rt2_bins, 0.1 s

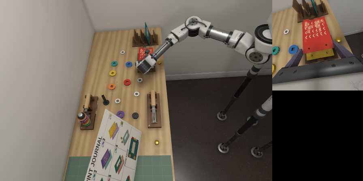R 849 -76 70, 13 -74 -66, -99 -17 0, 104. Base. Camera 640 749 1008, 20 -52 -83, -97 -20 -12

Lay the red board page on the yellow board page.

0 128 130 127 128 128 128 37 128 128 128
